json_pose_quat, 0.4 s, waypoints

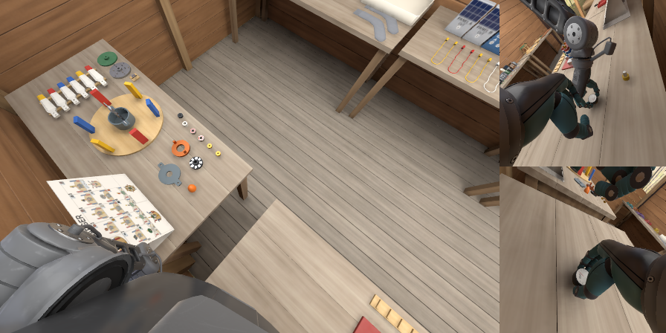R -134 -232 24, 0 1 -100, 73 68 1, 34, tips 15 21 124, 24 69 126, 6 69 125, -10 40 66. L -164 -141 147, 0 1 -100, -33 94 1, 18, tips 17 -24 107, 17 -70 108, 6 -43 74, -10 -40 66. Base. Camera 208 24 927, 30 15 -94, 44 -90 0
{"right": {"position": [-0.134, -0.232, 0.024], "rotation": [0.001, -0.401, -0.916, -0.005], "gripper": 0.034, "thumb": [0.015, 0.021, 0.124], "index": [0.024, 0.069, 0.126], "middle": [0.006, 0.069, 0.125], "ring": [-0.010, 0.040, 0.066]}, "left": {"position": [-0.164, -0.141, 0.147], "rotation": [0.001, 0.169, -0.986, -0.005], "gripper": 0.018, "thumb": [0.017, -0.024, 0.107], "index": [0.017, -0.070, 0.108], "middle": [0.006, -0.043, 0.074], "ring": [-0.010, -0.040, 0.066]}, "base": [0.000, 0.000, 0.000]}

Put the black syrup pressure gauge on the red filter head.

{"right": {"position": [-0.135, -0.233, 0.024], "gripper": 0.017, "thumb": [0.016, 0.035, 0.122], "index": [0.023, 0.060, 0.124], "middle": [0.006, 0.064, 0.124], "ring": [-0.010, 0.040, 0.063]}, "left": {"thumb": [0.018, -0.024, 0.107]}}
